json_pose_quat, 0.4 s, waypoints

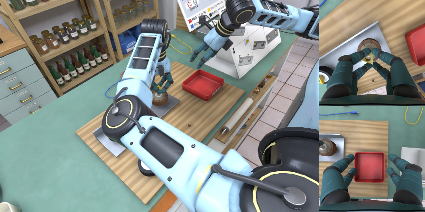R 465 -225 151, 47 1 -88, 3 -100 0, 74, tips 19 -46 131, 19 45 131, -19 45 131, -19 -45 131. L 521 -35 96, 4 -2 -100, -50 -87 0, 1, tips 19 7 130, 19 -10 131, -19 -6 130, -19 7 130. Base. Camera 122 336 562, 52 -46 -72, -73 -68 -8
{"right": {"position": [0.465, -0.225, 0.151], "rotation": [0.003, -0.970, -0.014, -0.243], "gripper": 0.074, "thumb": [0.019, -0.046, 0.131], "index": [0.019, 0.045, 0.131], "middle": [-0.019, 0.045, 0.131], "ring": [-0.019, -0.045, 0.131]}, "left": {"position": [0.521, -0.035, 0.096], "rotation": [0.006, 0.966, -0.259, 0.025], "gripper": 0.001, "thumb": [0.019, 0.007, 0.130], "index": [0.019, -0.010, 0.131], "middle": [-0.019, -0.006, 0.130], "ring": [-0.019, 0.007, 0.130]}, "base": [0.000, 0.000, 0.000]}

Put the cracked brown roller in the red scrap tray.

{"right": {"position": [0.467, -0.218, 0.149], "rotation": [0.006, -0.970, -0.022, -0.243], "thumb": [0.019, -0.046, 0.132], "index": [0.019, 0.046, 0.131], "middle": [-0.019, 0.046, 0.131], "ring": [-0.019, -0.046, 0.131]}, "left": {"position": [0.520, 0.033, 0.122], "rotation": [0.001, 0.974, -0.223, 0.048], "gripper": 0.000, "thumb": [0.019, -0.004, 0.125], "index": [0.019, 0.010, 0.121], "middle": [-0.019, 0.008, 0.123], "ring": [-0.019, -0.011, 0.121]}}
